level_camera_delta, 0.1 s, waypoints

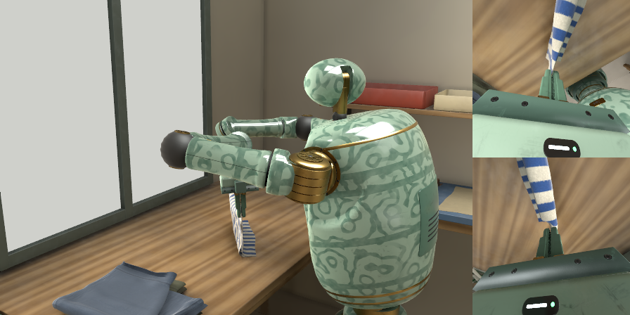R -16 543 1703, 6 100 1, -99 6 -10, 2. L 12 542 1439, 6 100 0, 99 -6 10, 2. Base. Camera 685, 0 25 97, 100 1 0

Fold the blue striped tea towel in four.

R479523498500500507498 L479523498499500506498 B500500500
